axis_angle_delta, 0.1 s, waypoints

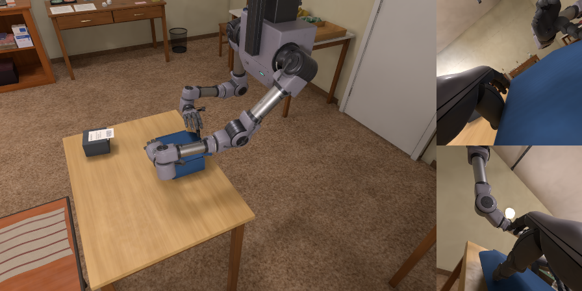R 336 -42 870, 13 84 -53, 17 50 85, 89, tips 16 -4 125, 25 100 125, 5 100 125, -16 100 122, -39 98 105. L 540 -40 805, -5 -62 -79, 1 79 -62, 61, tips 15 -9 125, 24 -85 125, 5 -84 125, -14 -85 122, -36 -84 110. Base. Camera 763 985 1702, -35 -68 -64, -89 45 2

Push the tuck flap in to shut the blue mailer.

right position: -0.1 -0.1 -1.4; rotation: 0.99 0.16 -0.02 0.2; gripper: 9.6; thumb: -0.1 -1.1 -0.3; index: 0.0 0.0 0.0; middle: 0.0 0.1 0.0; ring: 0.0 0.0 0.0; little: 0.0 -0.1 0.0
left position: -0.1 0.1 -0.1; rotation: 0.53 -0.32 -0.79 0.2; gripper: 6.0; thumb: 0.0 0.0 0.0; index: 0.0 0.2 0.1; middle: 0.0 0.0 0.0; ring: 0.1 0.0 0.0; little: 0.0 0.0 0.0
base: 0.0 0.0 0.0
